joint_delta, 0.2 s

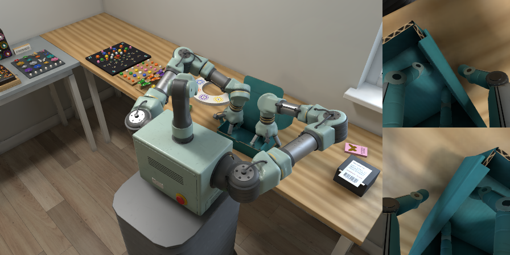R joints 100 25 -106 108 123 -97 21, 456 -100 20, 0 -8 -100, 0 100 -8, 71, tips 0 -40 146, 41 23 146, -38 22 146. L joints 104 18 -112 106 -112 96 144, 454 91 21, 0 19 -98, 0 98 19, 45, tips 0 30 147, 28 -15 147, -25 -15 146. Torso joints 246. Base. Camera -520 -487 1032, 58 48 -66, 62 -78 -3

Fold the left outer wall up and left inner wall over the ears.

R493516514506493512487495t500500500i496498501m504499501 L479566544517511447487501t500500500i500499500m499500500 B500500500
